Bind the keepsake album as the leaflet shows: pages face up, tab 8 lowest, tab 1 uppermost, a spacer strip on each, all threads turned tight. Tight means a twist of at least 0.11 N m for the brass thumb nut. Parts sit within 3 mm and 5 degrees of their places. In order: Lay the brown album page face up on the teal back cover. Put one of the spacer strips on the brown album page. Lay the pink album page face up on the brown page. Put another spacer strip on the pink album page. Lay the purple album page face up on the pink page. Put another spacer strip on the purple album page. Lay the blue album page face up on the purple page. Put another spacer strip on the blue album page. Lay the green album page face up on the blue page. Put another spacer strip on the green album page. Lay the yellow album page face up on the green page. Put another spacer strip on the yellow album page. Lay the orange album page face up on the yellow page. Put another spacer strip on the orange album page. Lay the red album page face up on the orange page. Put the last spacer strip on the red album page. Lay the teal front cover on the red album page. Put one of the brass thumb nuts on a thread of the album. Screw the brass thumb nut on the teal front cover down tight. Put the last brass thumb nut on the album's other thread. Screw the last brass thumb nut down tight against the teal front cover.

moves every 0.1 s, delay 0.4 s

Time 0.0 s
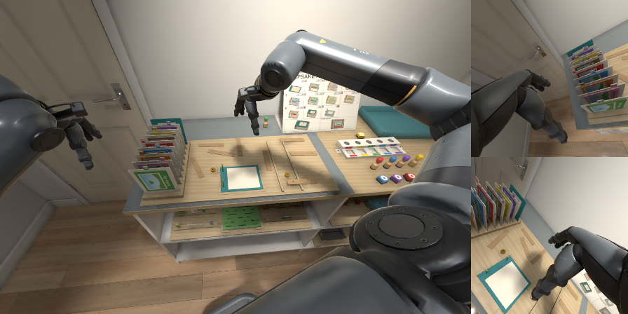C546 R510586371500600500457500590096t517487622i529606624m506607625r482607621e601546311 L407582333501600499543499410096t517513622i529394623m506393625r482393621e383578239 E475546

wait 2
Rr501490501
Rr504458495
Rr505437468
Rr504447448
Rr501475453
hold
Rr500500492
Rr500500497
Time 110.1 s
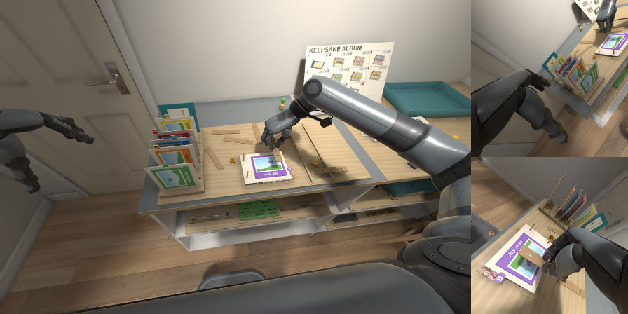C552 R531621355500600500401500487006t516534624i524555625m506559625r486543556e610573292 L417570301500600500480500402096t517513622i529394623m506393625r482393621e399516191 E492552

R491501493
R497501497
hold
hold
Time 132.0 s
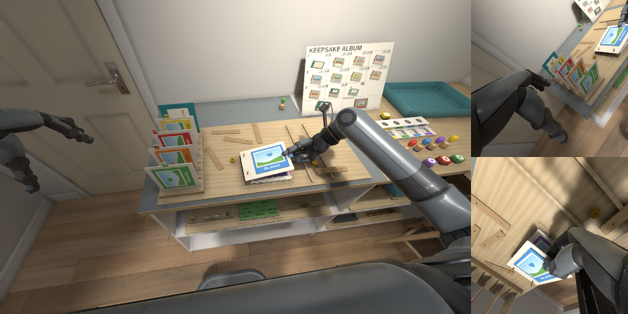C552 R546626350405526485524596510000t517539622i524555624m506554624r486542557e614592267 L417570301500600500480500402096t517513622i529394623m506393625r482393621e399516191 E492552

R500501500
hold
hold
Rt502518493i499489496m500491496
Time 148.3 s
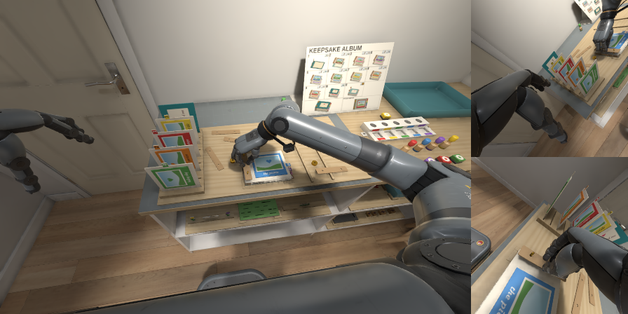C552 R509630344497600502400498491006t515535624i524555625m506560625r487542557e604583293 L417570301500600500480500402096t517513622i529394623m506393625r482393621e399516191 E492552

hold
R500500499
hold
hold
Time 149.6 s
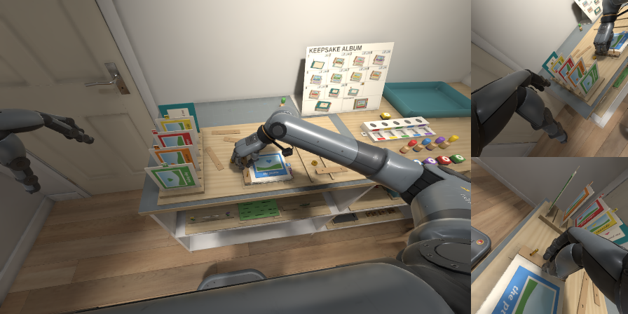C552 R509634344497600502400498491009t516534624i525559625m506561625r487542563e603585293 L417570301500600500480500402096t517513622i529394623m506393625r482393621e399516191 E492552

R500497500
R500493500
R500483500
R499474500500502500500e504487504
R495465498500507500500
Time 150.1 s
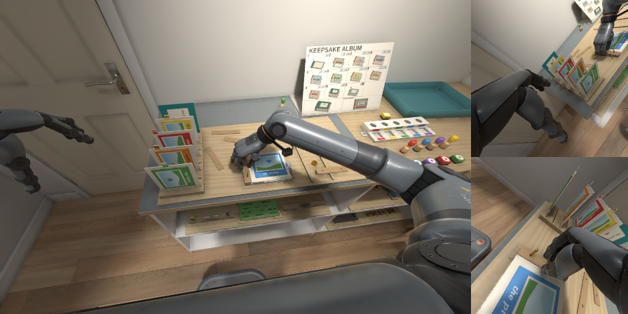C552 R509634344497600502400498491014t517531624i525562625m506562625r487540567e603585293 L417570301500600500480500402096t517513622i529394623m506393625r482393621e399516191 E492552

R492461496500513499500
R487462493500521499500
R484465491499528500500
R481466490499532500500
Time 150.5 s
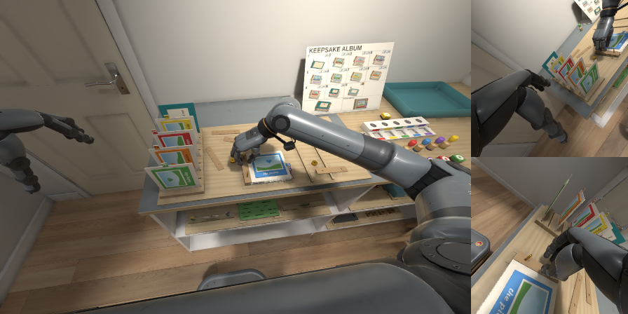C552 R508625344498600502400498494014t517531624i525562625m506562625r487540567e604582294 L417570301500600500480500402096t517513622i529394623m506393625r482393621e399516191 E492552

R481466490499533499500
R480467490500533499500
R479469490500533500500
R475474488500530501500
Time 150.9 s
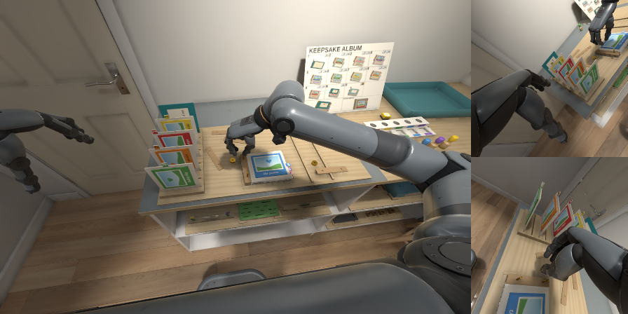C552 R503609341499600501404498527014t517531624i525562625m506562625r487540567e606577295 L417570301500600500480500402096t517513622i529394623m506393625r482393621e399516191 E492552

R471480486500527500500
R465488484501524500500
R461494483502521500500
R459498482503520501500
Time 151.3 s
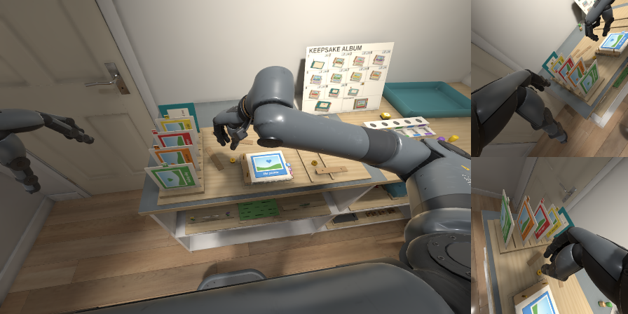C552 R494595336499600501428499569014t517531624i525562625m506562625r487540567e599576302 L417570301500600500480500402096t517513622i529394623m506393625r482393621e399516191 E492552

R459498482503519501500e442491518
R460498482503518501500e445477516
R464498484502517501500e452468513
R473499488501513501500e462472507
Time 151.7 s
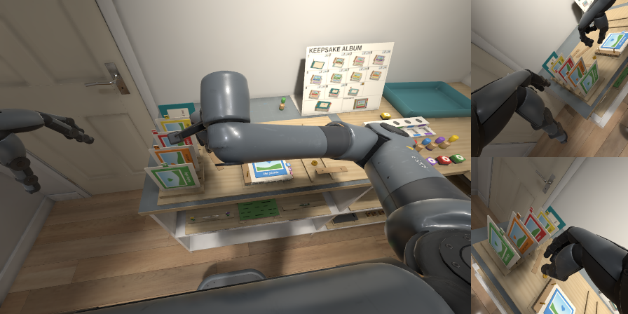C552 R479590329499600502456498590014t517531624i525562625m506562625r487540567e579576314 L417570301500600500480500402096t517513622i529394623m506393625r482393621e399516191 E492552

R482499492501508501500e475479503
R492499496e488488501
R499500500500501500500e498494501
Re500499500
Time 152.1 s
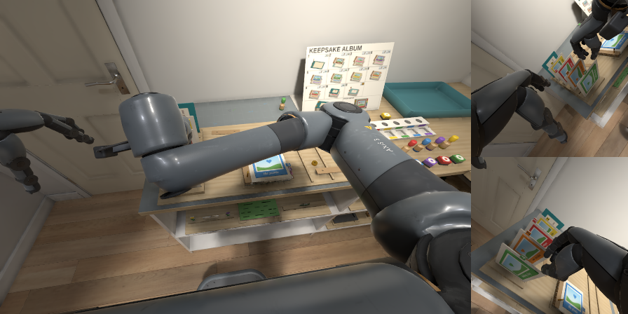C552 R462590322499600506481494598014t517531624i525562625m506562625r487540567e555567321 L417570301500600500480500402096t517513622i529394623m506393625r482393621e399516191 E492552

hold
hold
R500500499
hold
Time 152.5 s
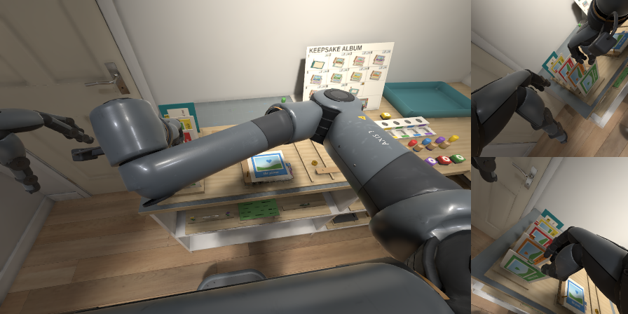C552 R459589320499600507486493599014t517531624i525562625m506562625r487540567e548561322 L417570301500600500480500402096t517513622i529394623m506393625r482393621e399516191 E492552

hold
R497501499e500496501
R494503498500500501500e497492501
R491506497e495489501
R490508496e494485501
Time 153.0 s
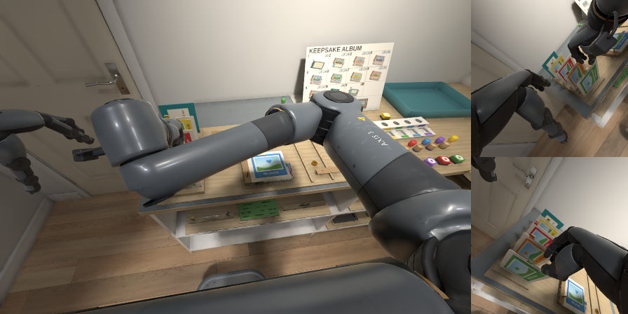C552 R459590320499600506486493599014t517531624i525562625m506562625r487540567e548561321 L417570301500600500480500402096t517513622i529394623m506393625r482393621e399516191 E492552

R492511497e497484501
R495512499500499501500e497484501
R498513500e500489501
R500513500e500495501
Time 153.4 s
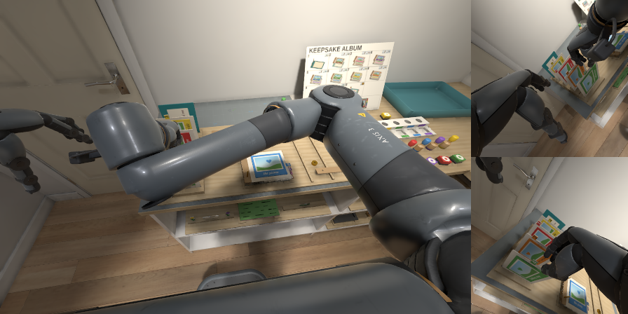C552 R456592319498600506486493599014t517531624i525562625m506562625r487540567e546556322 L417570301500600500480500402096t517513622i529394623m506393625r482393621e399516191 E492552

R500512500e500500500
R500510500e499502500
R500509500
R501509500
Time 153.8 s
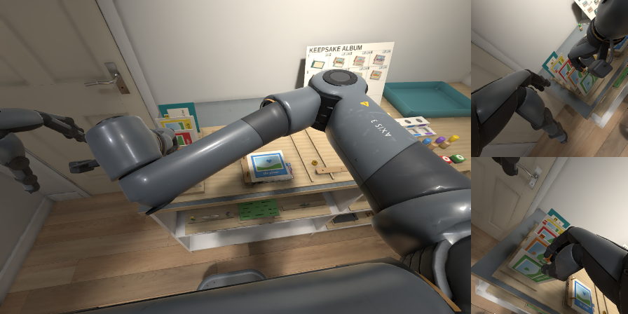C552 R454596318498600506485493599014t517531624i525562625m506562625r487540567e546552322 L417569301500600500480500402096t517513622i529394623m506393625r482393621e399516191 E492552

R501506501
R500503500
R500502500
R500501500
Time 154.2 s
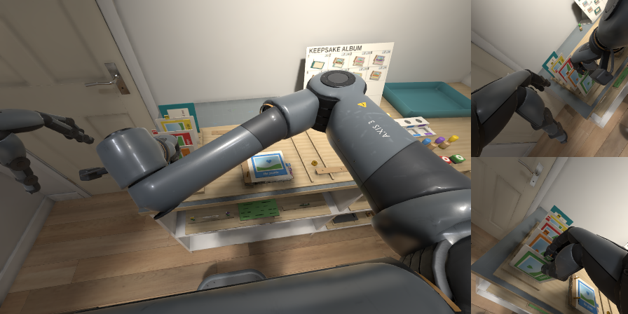C552 R454601318498600506485493599014t517531624i525562625m506562625r487540567e546553322 L417570301500600500480500402096t517513622i529394623m506393625r482393621e399516191 E492552

hold
hold
Rt500506500i499494500m500495500
hold
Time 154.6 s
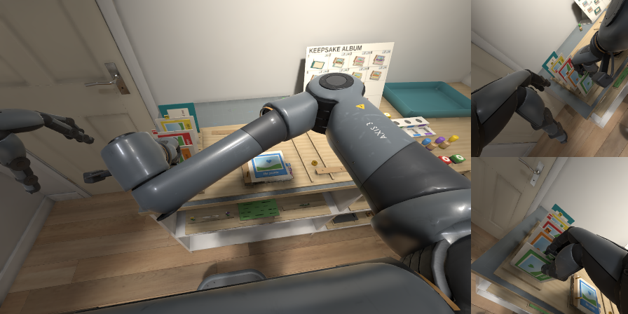C552 R454603318498600506485493599014t517531624i525562625m506562625r487540567e546554322 L417570301500600500480500402096t517513622i529394623m506393625r482393621e399516191 E492552

Rt500506500i499494500m500495500
Rt500506500i499494500m500494500
Rt500504500i499494500
Rt501505498i500496498m500498498
Rt502517494i499492496m500494496r500500498
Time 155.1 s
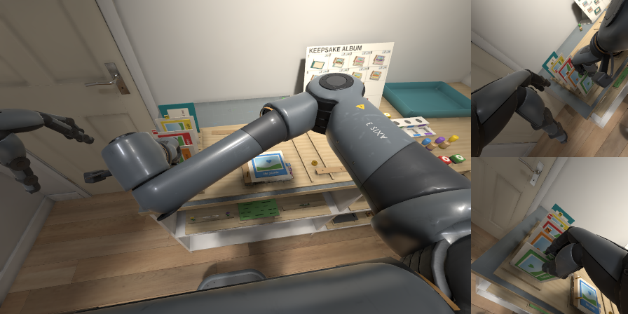C552 R454603319498600506485493599005t517536624i524557625m506558625r487540567e546554322 L417570301500600500480500402096t517513622i529394623m506393625r482393621e399516191 E492552

Rt504527488i499488494m500489494r500500497
Rt504529486i499485493m500487493
Rt504528487i499484493r500500497
Rm500486493r500500497
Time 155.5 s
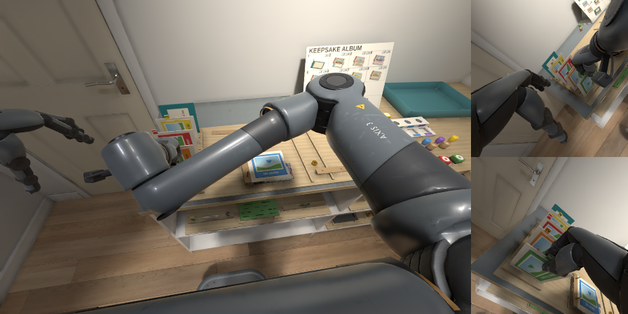C552 R454603319498600506485493599001t516537624i524555626m506555625r487540567e546553322 L417570301500600500480500402096t517513622i529394623m506393625r482393621e399516191 E492552

hold
R500497500m500487493r500500497
R500493499
R501488499
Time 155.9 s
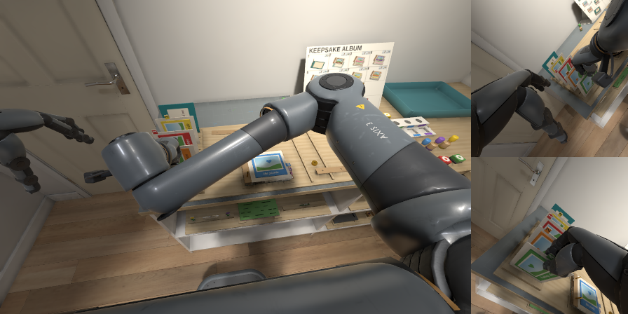C552 R454603319498600506485493599000t516539623i524555625m506555624r487541563e546554322 L417570301500600500480500402096t517513622i529394623m506393625r482393621e399516191 E492552

R501483499r500501497
R500482499e500489500
R500485499e500484500
R500490499e500488500
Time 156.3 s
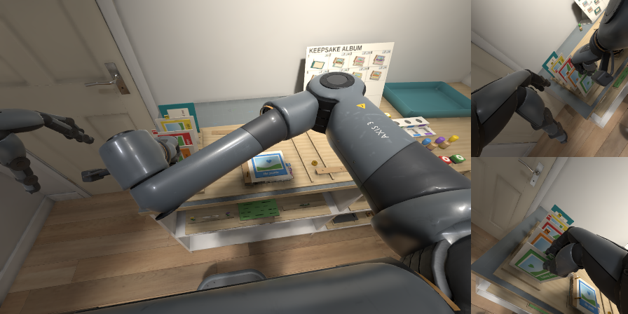C552 R454601318498600506485493599000t516539623i524555625m506555624r487541560e546553322 L417570301500600500480500402096t517513622i529394623m506393625r482393621e399516191 E492552

Rr500501499
hold
hold
hold
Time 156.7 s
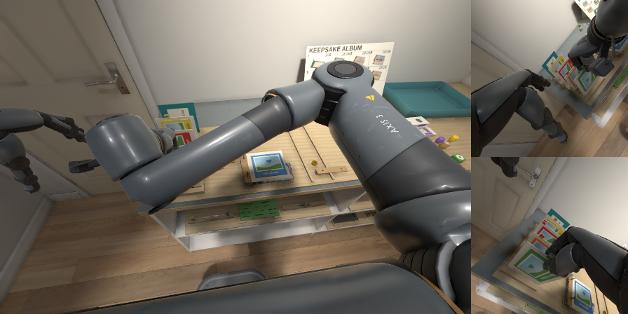C552 R454594318498600506485493599000t516539623i524555625m506555624r487542557e546547322 L417570301500600500480500402096t517513622i529394623m506393625r482393621e399516191 E492552

R508498501
R518497503
R533495505
R544493506
R551492507e552495494
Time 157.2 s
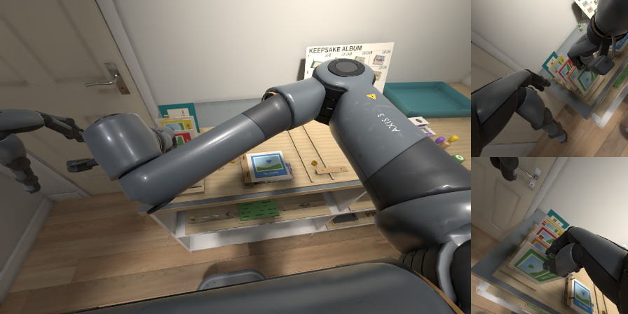C552 R454594318498600506485493599000t516539623i524555625m506555624r486542556e547548322 L417570301500600500480500402096t517513622i529394623m506393625r482393621e399516191 E492552

R551492508499501500500e556494490
R541493507498502500500
R528494506498502500500e532508491
R520495506498501501500e520544492
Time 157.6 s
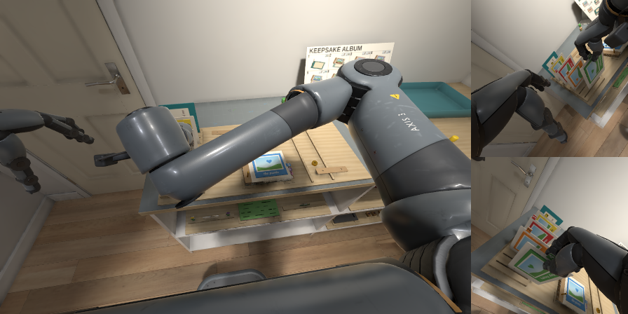C552 R467592320497600506485493599000t516539623i524555625m506555624r486542556e559548322 L417570301500600500480500402096t517513622i529394623m506393625r482393621e399516191 E492552

R521495508497503502500e513571489
R525494514494508504500e518545487
R527492519491511506500e527506486
R525492520489512507500e527494487
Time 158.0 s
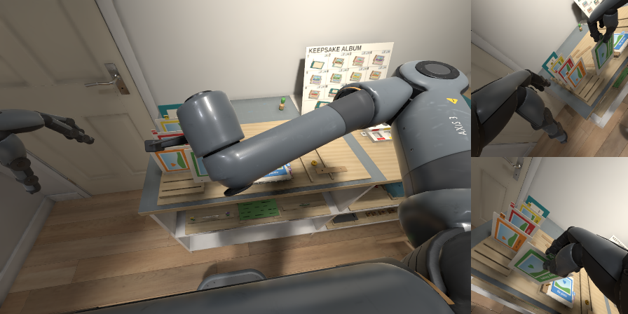C552 R484589323496600505487495599000t516539623i524555625m506555624r486542556e579548318 L417570301500600500480500402096t517513622i529394623m506393625r482393621e399516191 E492552

R522493519488513508500e523498487
R521496518488513508500
R523499519489513508500
R524502518489513509500
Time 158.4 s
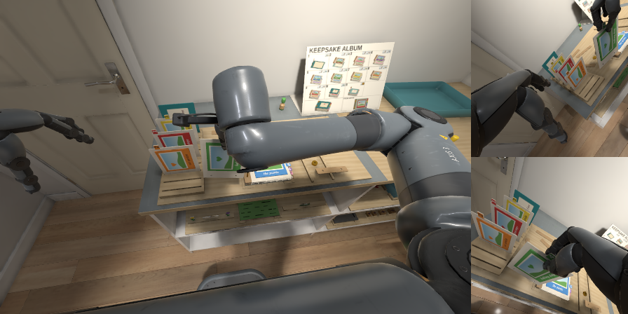C552 R494586329490599497496503600000t516539623i524555625m506555624r486542556e588565312 L417570301500600500480500402096t517513622i529394623m506393625r482393621e399516191 E492552

R524504516489513509500
R524505515489513508500
R524506514489513508500
R524508513488512509500
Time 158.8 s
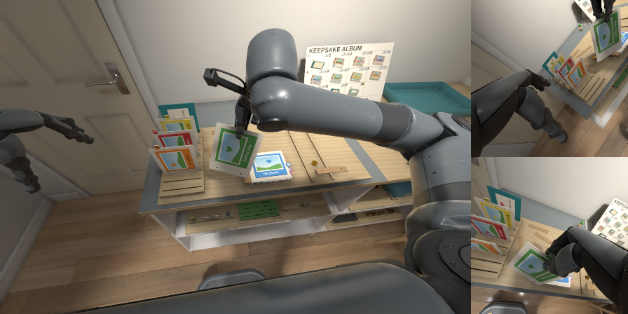C552 R504584337476595482514521597000t516539623i524555625m506555624r486542556e597565307 L417570301500600500480500402096t517513622i529394623m506393625r482393621e399516191 E492552

R525510512488513509500
R524511511489513508500
R524512510489513508500
R524513508488513508500
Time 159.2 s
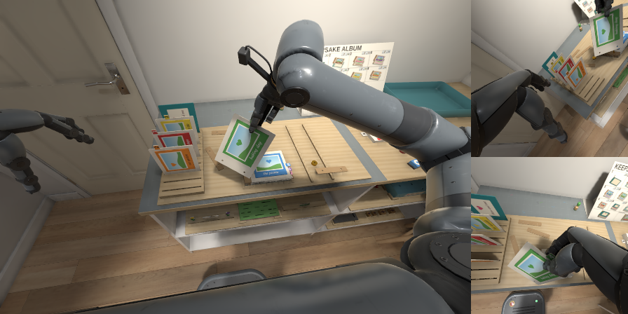C552 R513586343459587473528540587000t516539623i524555625m506555624r486542556e605567300 L417570301500600500480500402096t517513622i529394623m506393625r482393621e399516191 E492552

R523514507488513509500
R523516506489512509500t506527487
R523517505489512508500
R522517503489513508500
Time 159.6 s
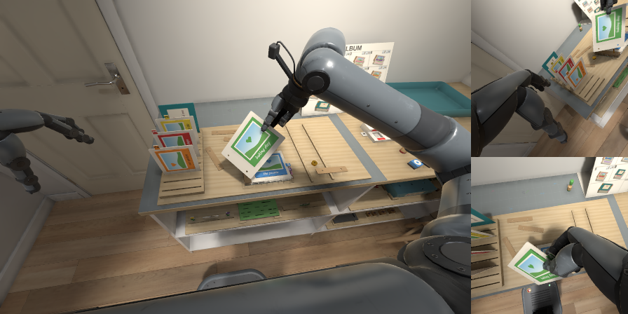C552 R523591348443575468537559572000t516539623i524555625m506555624r486542556e611570292 L417570301500600500480500402096t517513622i529394623m506393625r482393621e399516191 E492552

R521517502488513508500
R520519500488512508500e504515484
R520521500489513509500
R519523498488513509500
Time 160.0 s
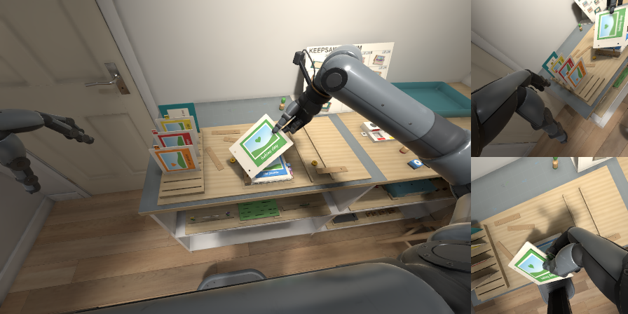C552 R533597351428561468540575553000t517539623i524555625m506555624r486542556e615572285 L417570301500600500480500402096t517513622i529394623m506393625r482393621e399516191 E492552

R518523497488512508500
R516523497489512508500
R514520497491511507500
R510515497493508505500
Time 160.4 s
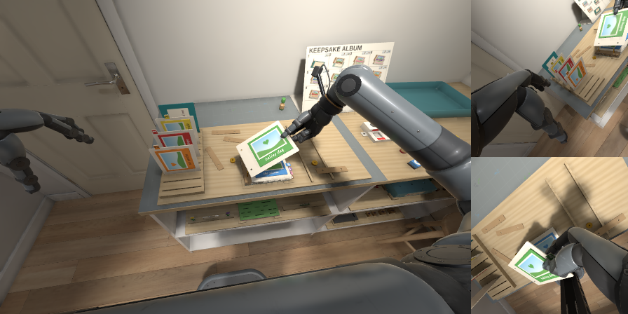C552 R542605352415545474537588531000t517539623i524555625m506555624r486542556e618577277 L417570301500600500480500402096t517513622i529394623m506393625r482393621e399516191 E492552

R506510498495505503500
R503505499
hold
hold
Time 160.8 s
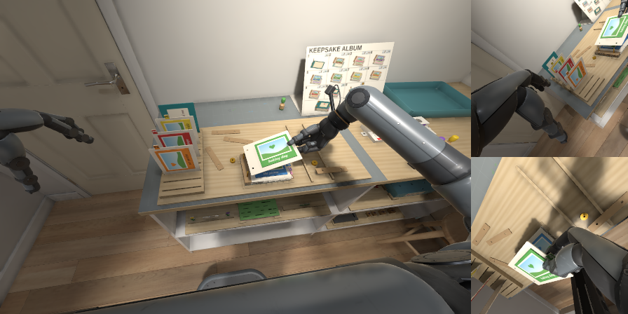C552 R549615351406530484529595508000t517539623i524555625m506555624r486542556e619582270 L417570301500600500480500402096t517513622i529394623m506393625r482393621e399516191 E492552

hold
hold
hold
Rt504527488i499483493
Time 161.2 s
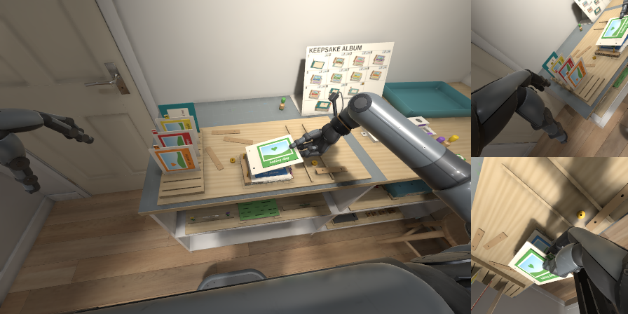C552 R550617351405528486527596504000t517539623i524555625m506555624r486542556e619582269 L417570301500600500480500402096t517513622i529394623m506393625r482393621e399516191 E492552

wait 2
R496502499501500502500
R492504498503500503500
R489505498503500502500
R489505498502500502500
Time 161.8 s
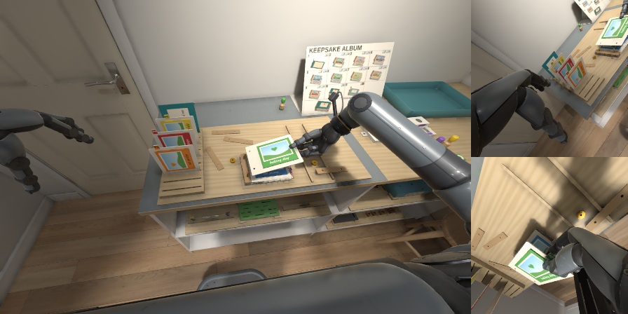C552 R550617351405528486528596504000t517539623i524555625m506555624r486542556e619582269 L417570301500600500480500402096t517513622i529394623m506393625r482393621e399516191 E492552

R493505498
R498505500
R500505500
R500505500
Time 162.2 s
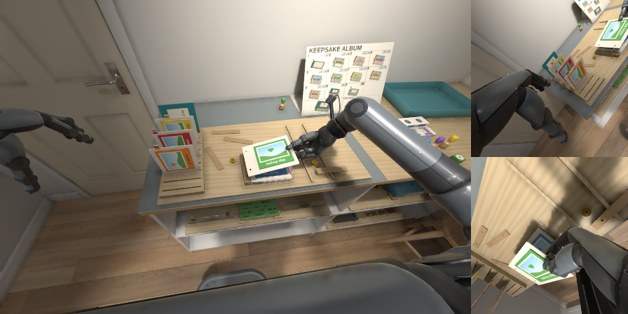C552 R547618350404525487525597507000t516539623i524555625m506555624r486542556e619584268 L417570301500600500480500402096t517513622i529394623m506393625r482393621e399516191 E492552

R500506500
R500506500
R499506499
R499505499
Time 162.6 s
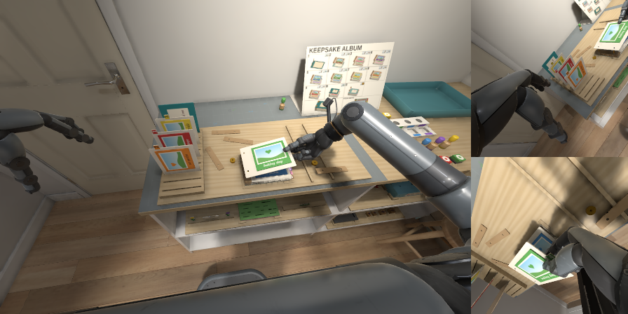C552 R546620350404525487524597508000t516539623i524555625m506555624r486542556e618585268 L417570301500600500480500402096t517513622i529394623m506393625r482393621e399516191 E492552

R500504500
R500503500
hold
hold
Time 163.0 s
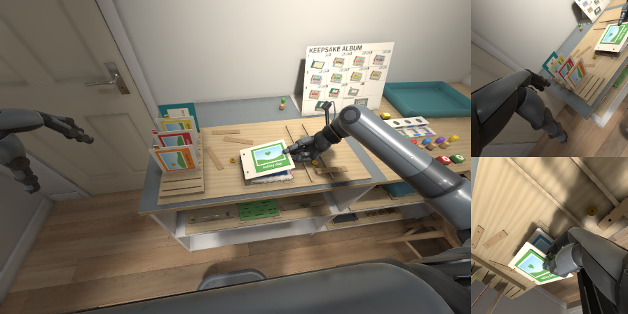C552 R546623350404525487524597508000t516539623i524555625m506555624r486542556e618586267 L417570301500600500480500402096t517513622i529394623m506393625r482393621e399516191 E492552

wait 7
R500501500
R500503500
R500505500
R500507500
R500507500
